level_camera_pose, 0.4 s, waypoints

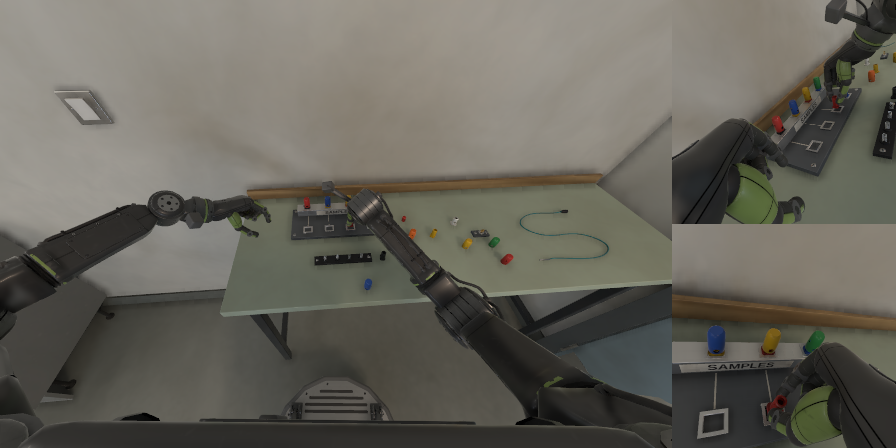R 49 531 483, -26 96 13, 46 0 89, 2, tips 15 35 124, 16 60 125, 6 44 66, -10 42 59, -22 40 54. L -213 485 419, 45 89 0, -58 29 -76, 22, tips 15 -21 124, 15 -73 125, 6 -44 74, -10 -40 66, -21 -39 60. Base. Camera 579, 0 75 66, 100 0 0
R512633371474596513546500589002t500500500i500500500m500500500r500500500l500500500 L447621355545589500442529424022t500500500i500500500m500500500r500500500l500500500 B500500500

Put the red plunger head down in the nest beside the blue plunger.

R513634370474595515547499588000t501506498i500495498m500500501 Lr500500499
